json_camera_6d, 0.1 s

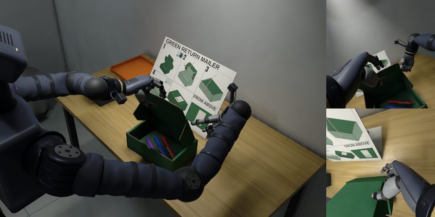R 139 69 1268, -84 19 51, 55 35 76, 48, tips 15 3 124, 15 90 126, 7 43 74, -10 40 66, -21 39 60. L -19 -29 1135, 56 54 62, -62 78 -12, 30, tips 15 -25 124, 24 -69 126, 6 -70 125, -10 -40 66, -21 -39 60. Base. Camera 963, 1 -79 -61
{"right": {"position": [0.139, 0.069, 1.268], "rotation": [0.035, -0.916, 0.400, 0.545, 0.353, 0.760], "gripper": 0.048, "thumb": [0.015, 0.003, 0.124], "index": [0.015, 0.090, 0.126], "middle": [0.007, 0.043, 0.074], "ring": [-0.010, 0.040, 0.066], "little": [-0.021, 0.039, 0.060]}, "left": {"position": [-0.019, -0.029, 1.135], "rotation": [0.552, 0.316, -0.772, -0.617, 0.777, -0.123], "gripper": 0.030, "thumb": [0.015, -0.025, 0.124], "index": [0.024, -0.069, 0.126], "middle": [0.006, -0.070, 0.125], "ring": [-0.010, -0.040, 0.066], "little": [-0.021, -0.039, 0.060]}, "base": [0.000, 0.000, 0.000]}

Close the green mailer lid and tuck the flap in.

{"right": {"position": [0.119, 0.062, 1.289], "rotation": [-0.033, -0.881, 0.472, 0.427, 0.415, 0.803], "gripper": 0.048, "thumb": [0.015, 0.004, 0.124], "index": [0.015, 0.090, 0.125], "middle": [0.006, 0.043, 0.074], "ring": [-0.010, 0.040, 0.065], "little": [-0.021, 0.039, 0.059]}, "left": {"position": [-0.018, -0.028, 1.136], "rotation": [0.550, 0.309, -0.776, -0.614, 0.779, -0.125], "gripper": 0.029, "thumb": [0.015, -0.025, 0.124], "index": [0.024, -0.069, 0.126], "middle": [0.006, -0.070, 0.125], "ring": [-0.010, -0.041, 0.065], "little": [-0.021, -0.039, 0.060]}, "base": [0.000, 0.000, 0.000]}
